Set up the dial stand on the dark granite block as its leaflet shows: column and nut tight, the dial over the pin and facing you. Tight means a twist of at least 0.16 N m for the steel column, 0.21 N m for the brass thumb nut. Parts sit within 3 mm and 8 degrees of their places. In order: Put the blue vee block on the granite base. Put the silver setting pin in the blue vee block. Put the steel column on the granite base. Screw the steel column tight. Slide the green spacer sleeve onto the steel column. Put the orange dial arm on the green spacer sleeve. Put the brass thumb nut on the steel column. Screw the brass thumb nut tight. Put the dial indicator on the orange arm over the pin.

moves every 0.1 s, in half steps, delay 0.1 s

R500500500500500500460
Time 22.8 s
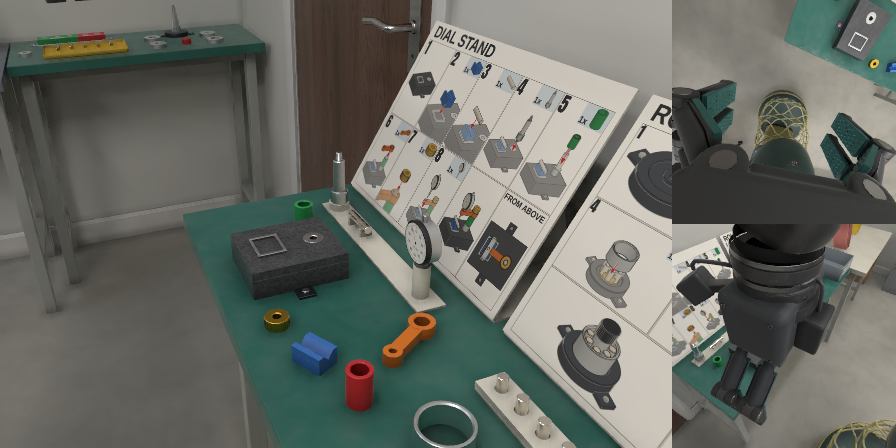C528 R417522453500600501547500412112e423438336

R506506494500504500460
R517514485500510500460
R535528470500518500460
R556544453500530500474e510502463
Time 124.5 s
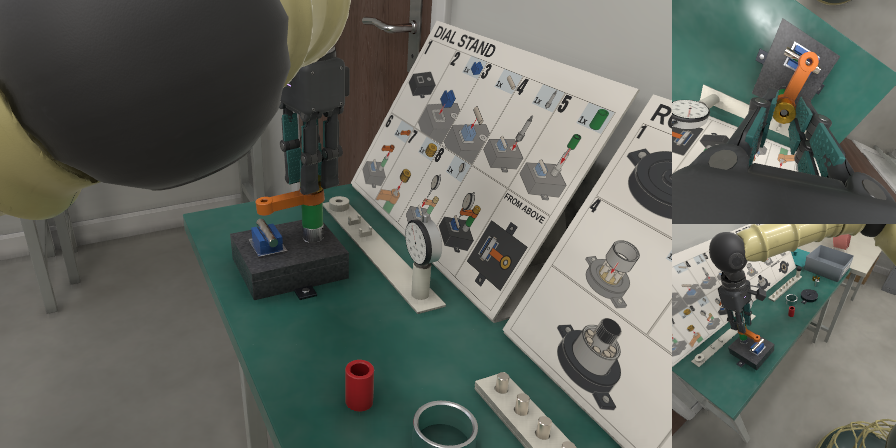C528 R492573436500600501444499583026e482508316

R499500499499604501500
R500500500499604501500e492476506
R500500500500604500500
R500500500500604500500e487470507
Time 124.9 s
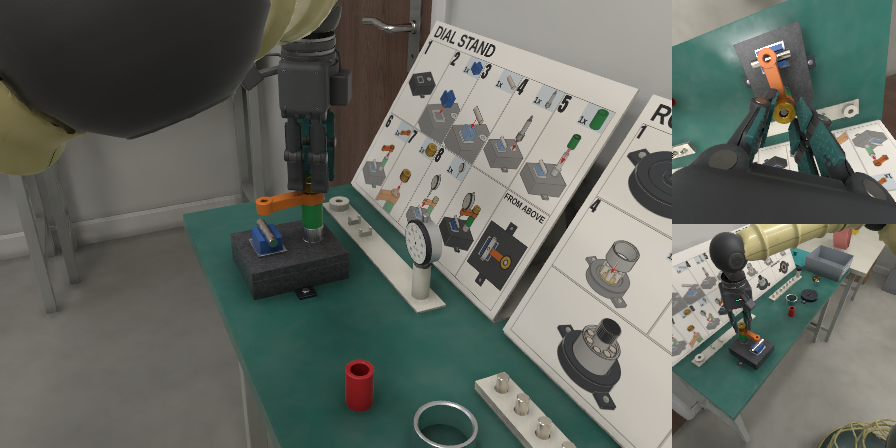C528 R492573436500600501528499596026e481502317

R500500500499606501500
R500500500499608501500e486468509
R500500500497608500500
R500500500497608500500e483466512
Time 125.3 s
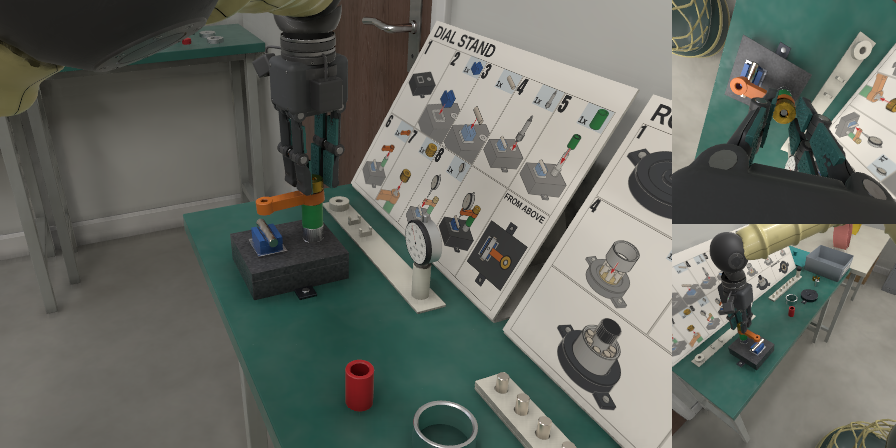C528 R492573436500600502588499548026e478496318

R500500500500608500500
R500500500500608500500e480464512
R500500500500608500500
R500500500499608501500e478462515
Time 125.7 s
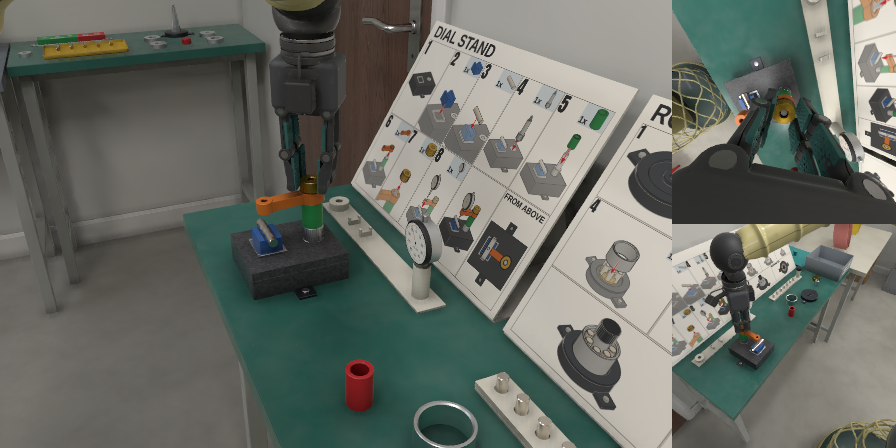C528 R492573436501600502598500479026e474488320

R500500500499608501500
R500500500500610500500e474458519
R500500500500612500500
R500500500500614500500e468456525
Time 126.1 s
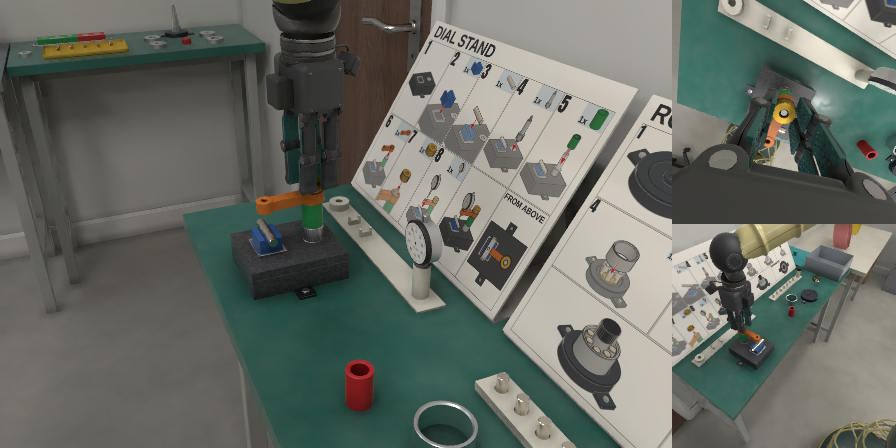C528 R492573436500600501543501410026e468479324

R500500500499614501500
R501500499499614501500e460452533
R500500500497616500500e456450538
R500500500499620499500
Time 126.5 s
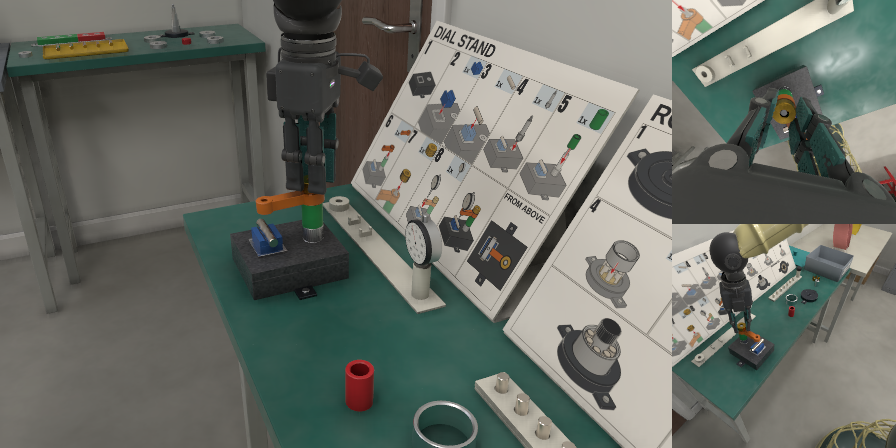C528 R492574436500600502470502405026e461469330

R501500499497618500500e446450548
R501498499497592500500
R501498499499562499512e469476526
R500498497499532499500
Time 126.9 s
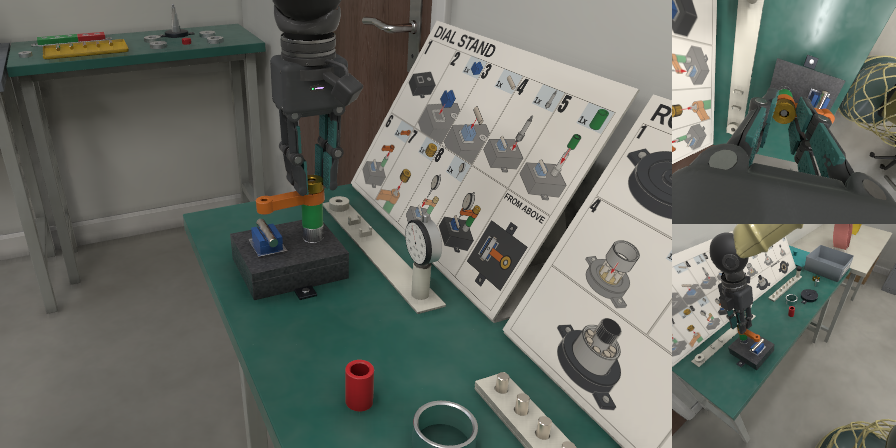C528 R492574436500600502408501461026e451459339

hold
R499500501
hold
R499500501500500500500
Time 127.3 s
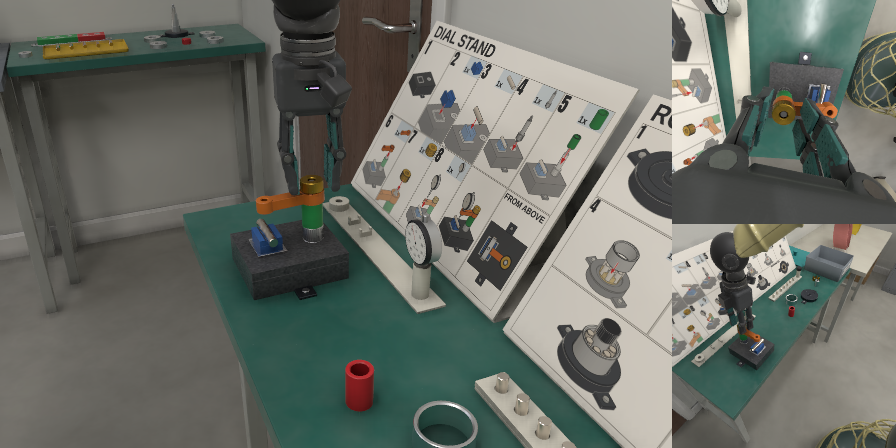C528 R492574436501600501402501480038e449458340

hold
hold
R500500500500452500500
R500500500500406500500e546538461
R501500499500388500500
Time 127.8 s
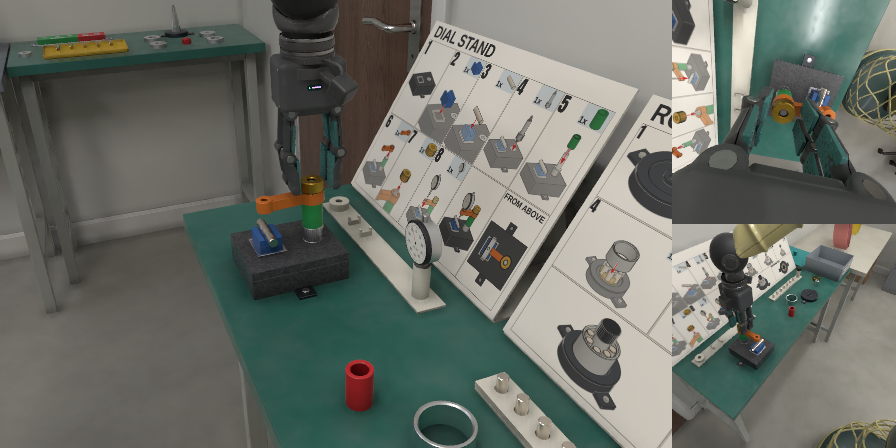C528 R492573436501600501410501457038e450459339

R500502500500388500500e550550459
R497500503500388500500
R499500501500386500500e544550465
R500500500500386500500e542550468
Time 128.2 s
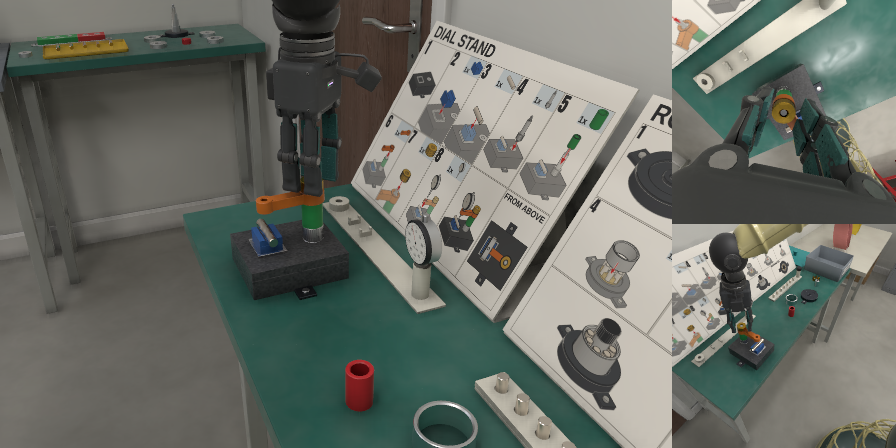C528 R492573436500600501472501404038e461469330

R500502500500388500500e538550472
R499502501500390500500
R499500501500392500500e529544481
R500500500500392500500
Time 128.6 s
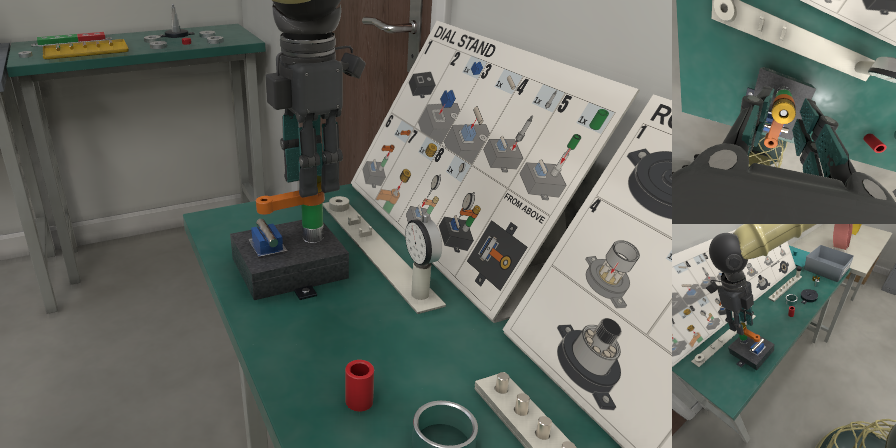C528 R492574436500600501553501415038e468479324

R500502500500392500500e525544482
R499500501500392500500
R499500501500392500500e522540485
R499500501501394499500
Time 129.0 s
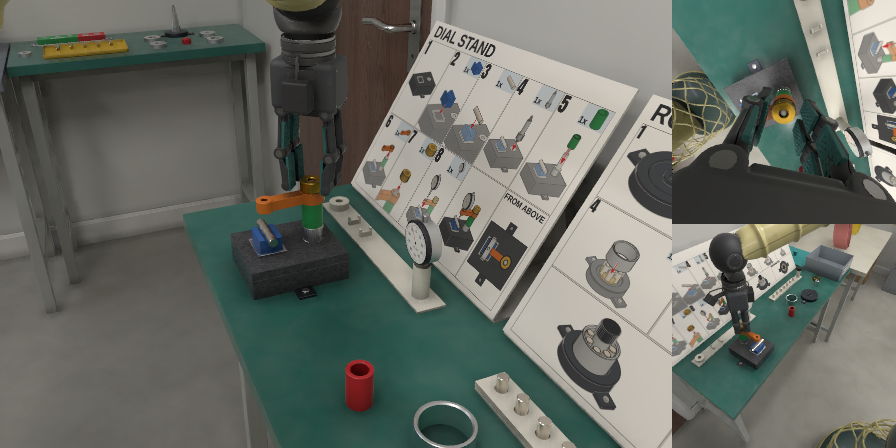C528 R492574436500600501595500470038e474488321

R500500500501394499500e520538488
R500500500500392500500
R500502500499392499500e515536493
R499500501500394500500
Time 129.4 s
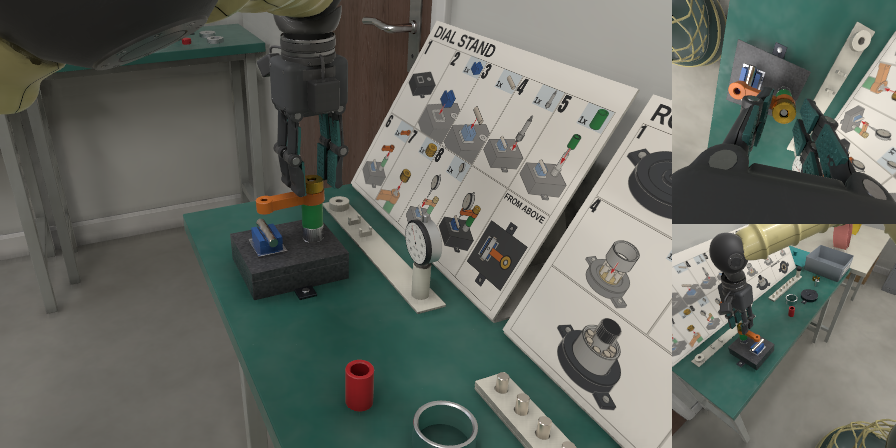C528 R492573436500600501582499557038e478496318

R497500500500396500500e514532494
R500498500500406500500
R500502500500430500500
R499500501500456500481e504514498
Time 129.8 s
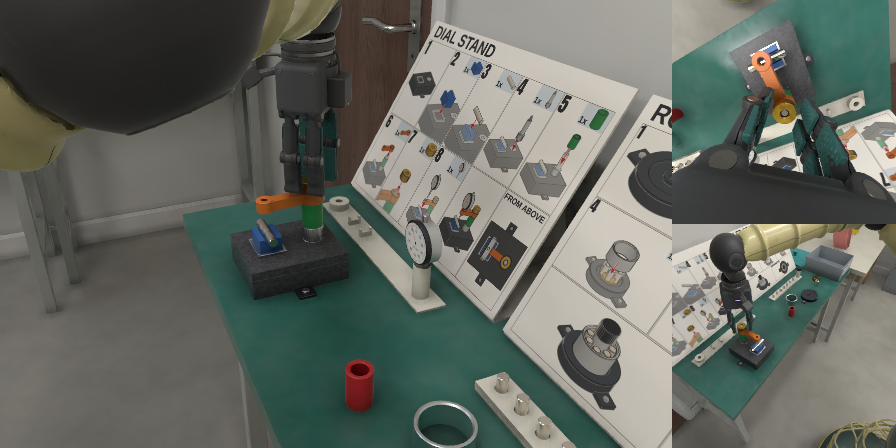C528 R492573436500600501530499595038e481502317

R497500500500480500500
R500500500
hold
hold
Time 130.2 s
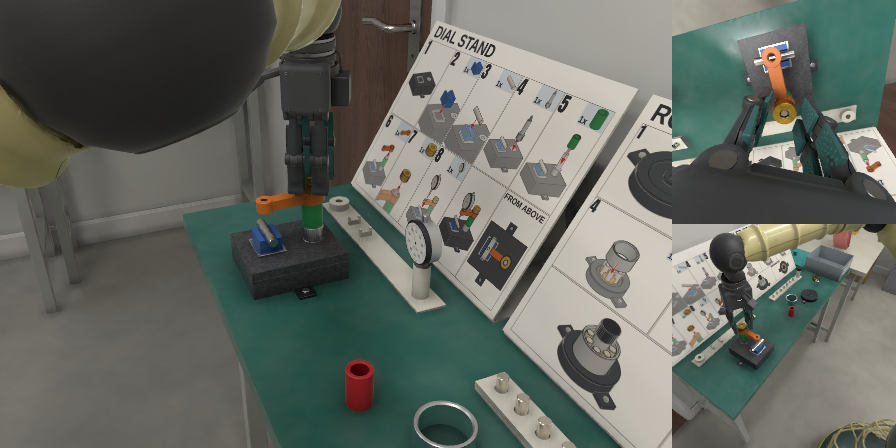C528 R492574436500600501511499599032e481504317

hold
hold
hold
R500500500500544500490
R500500500500588500500e490474504
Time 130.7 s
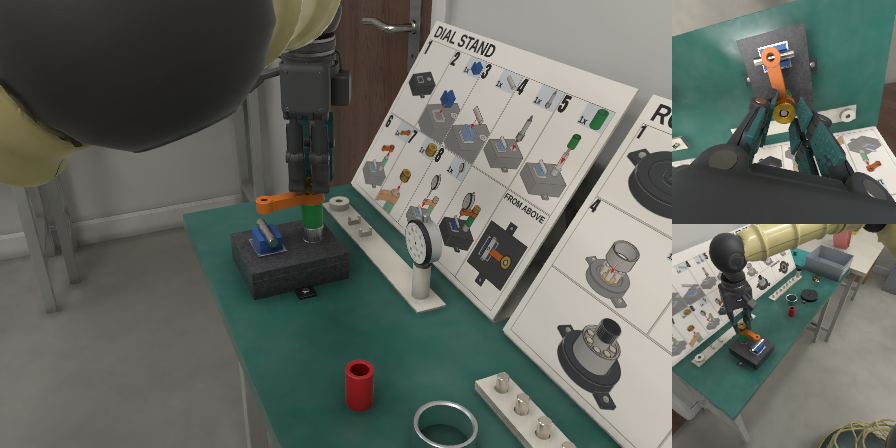C528 R492573436500600501514499599026e481504317

R499500501499606499500e490474504
R500500500500606500500
R500500500500606500500e486468506
R500500500499606501500
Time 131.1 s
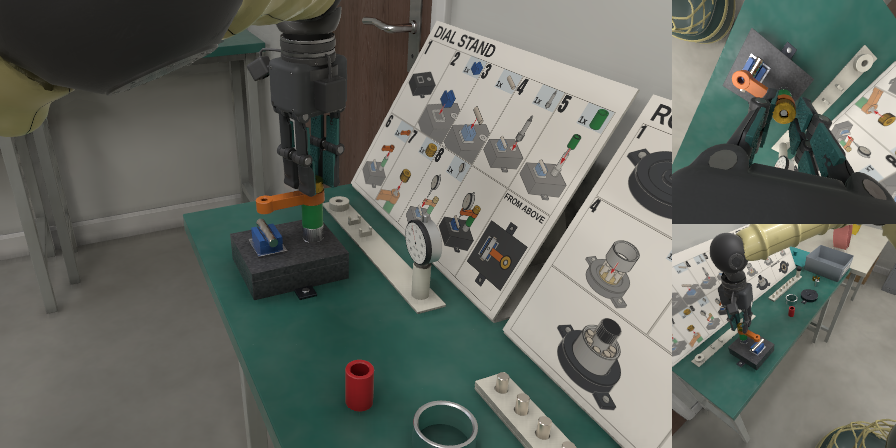C528 R492574436500600502580499560026e479498317

R500500500499606501500e485466510
R500500500500606500500
R500500500500606500500e482466513
R500500500499606501500
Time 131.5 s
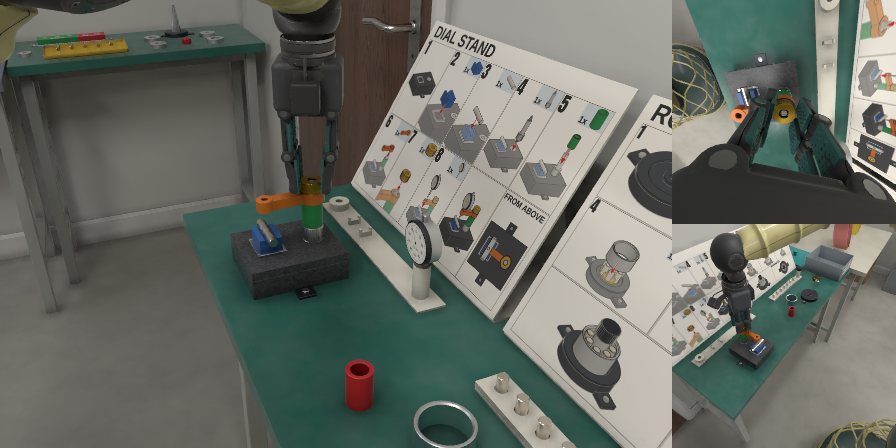C528 R492574436500600502599500485026e475491319

R500500500499606501500e479464516
R500500500497608500500e478462517
R500498500500610500500
R500498500500612500500e471456519
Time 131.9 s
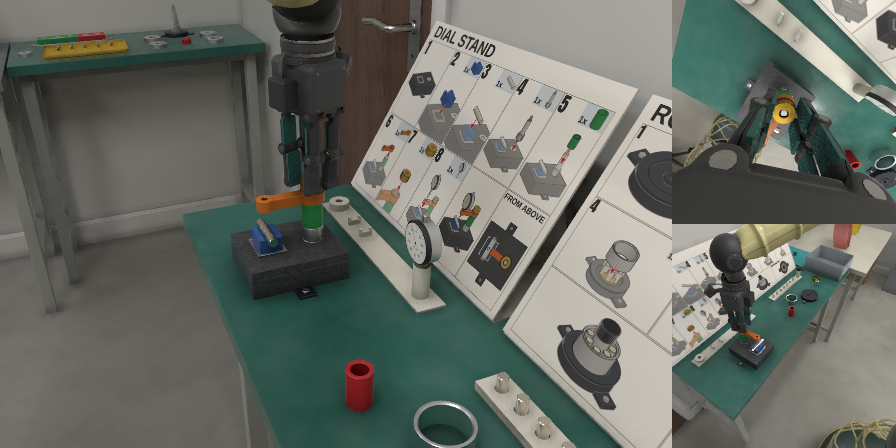C528 R492574436500600501558501419026e471483322

R500498500499596499500
R500498500499566499500
R500498500500548500500e486480512
R501498499500542500500
